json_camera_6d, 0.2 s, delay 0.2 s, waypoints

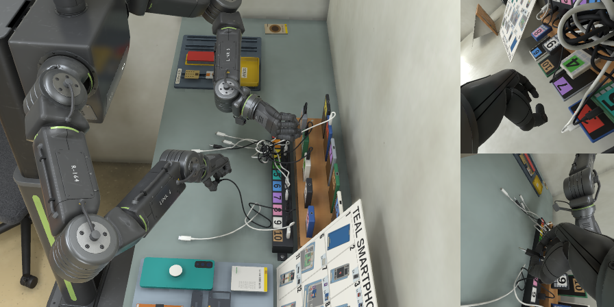R -28 71 1323, 35 67 66, 28 -74 61, 0, tips 15 29 90, 16 47 92, 6 37 54, -9 35 48, -19 34 44. L 175 -67 1363, 98 2 19, -13 -70 70, 6, tips 14 -26 90, 15 -53 92, 5 -37 62, -9 -34 55, -18 -32 50. Base. Camera 1109, 0 -71 -71
{"right": {"position": [-0.028, 0.071, 1.323], "rotation": [-0.895, 0.028, 0.444, 0.278, -0.744, 0.608], "gripper": 0.000, "thumb": [0.015, 0.029, 0.090], "index": [0.016, 0.047, 0.092], "middle": [0.006, 0.037, 0.054], "ring": [-0.009, 0.035, 0.048], "little": [-0.019, 0.034, 0.044]}, "left": {"position": [0.175, -0.067, 1.363], "rotation": [-0.148, 0.710, 0.688, -0.125, -0.704, 0.699], "gripper": 0.006, "thumb": [0.014, -0.026, 0.090], "index": [0.015, -0.053, 0.092], "middle": [0.005, -0.037, 0.062], "ring": [-0.009, -0.034, 0.055], "little": [-0.018, -0.032, 0.050]}, "base": [0.000, 0.000, 0.000]}

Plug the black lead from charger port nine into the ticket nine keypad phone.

{"right": {"position": [0.016, 0.048, 1.304], "rotation": [-0.745, 0.324, 0.584, 0.176, -0.748, 0.640], "gripper": 0.001, "thumb": [0.015, 0.032, 0.089], "index": [0.016, 0.043, 0.090], "middle": [0.006, 0.037, 0.055], "ring": [-0.008, 0.035, 0.049], "little": [-0.018, 0.034, 0.044]}, "left": {"position": [0.175, -0.067, 1.363], "rotation": [-0.145, 0.710, 0.689, -0.125, -0.704, 0.699], "gripper": 0.006, "thumb": [0.014, -0.025, 0.091], "index": [0.015, -0.053, 0.091], "middle": [0.005, -0.037, 0.062], "ring": [-0.009, -0.034, 0.055], "little": [-0.018, -0.033, 0.049]}, "base": [0.000, 0.001, 0.000]}
